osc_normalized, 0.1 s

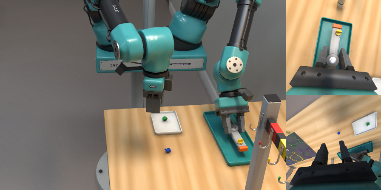R 769 -62 193, 0 1 -100, -97 23 0, 35. L 712 204 48, 65 6 -76, 9 -100 0, 32. Camera 1777 -190 868, -84 8 -54, 8 100 2

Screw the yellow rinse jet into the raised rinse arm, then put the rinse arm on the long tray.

[0.000, 0.000, 0.000, 0.000, 0.000, 0.000, 0.26, 0.000, 0.000, -0.014, 0.000, 0.000, 0.000, 1.00]
